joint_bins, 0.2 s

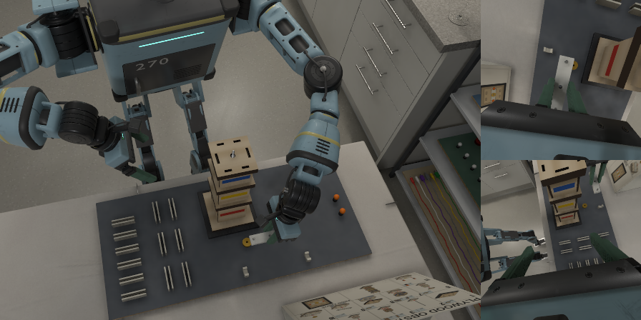R joints 132 62 -104 129 -68 55 -22, 394 -149 345, 8 56 -82, 99 -12 1, 110. L joints 108 18 -108 58 -69 65 -63, 616 108 146, -2 -26 -97, -99 13 -1, 25. Torso joints 448. Base. Camera 984 -207 1250, -47 25 -84, 38 92 7

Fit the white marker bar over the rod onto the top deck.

128 128 128 128 128 128 128 254 144 138 132 151 129 136 144 0 128 128 128 128
